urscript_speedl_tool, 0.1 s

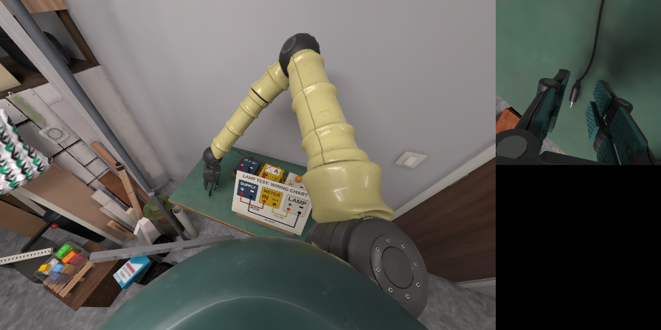R -202 752 514, -20 98 0, 98 20 4, 33. Base. Head -34 49. Camera 815, 0 75 66, 100 0 0

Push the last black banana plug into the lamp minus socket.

speedl(in_tool([-0.007, -0.003, 0.112, -0.01, -0.02, -0.06]), a=5)
rq_move(191)
set_base([0.000, 0.000, 0.00])
set_head([0.00, 0.00])
